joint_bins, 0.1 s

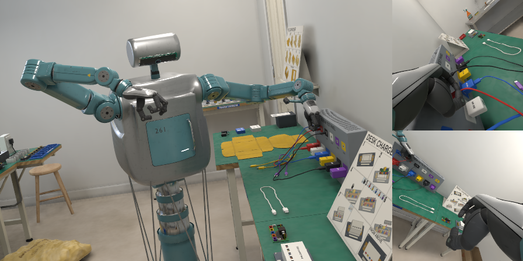R joints -9 126 35 131 111 -27 18, 424 -151 1171, 18 19 -96, 68 68 26, 18, tips 17 24 106, 17 70 108, 7 44 74. L joints -40 63 56 100 99 -60 -35, 374 547 961, 12 -7 -99, -94 30 -14, 0, tips 19 -40 106, 19 -53 109, 7 -45 62. Torso joints 299. Base. Camera 1900 -671 1424, -90 40 -20, 43 89 -15

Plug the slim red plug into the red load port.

128 128 128 128 128 128 128 49 128 128 128 128 128 128 128 128 128 127 126 130 133 122 131 126 0 128 128 128 128 128 128 128 128 128 128 128 128 128
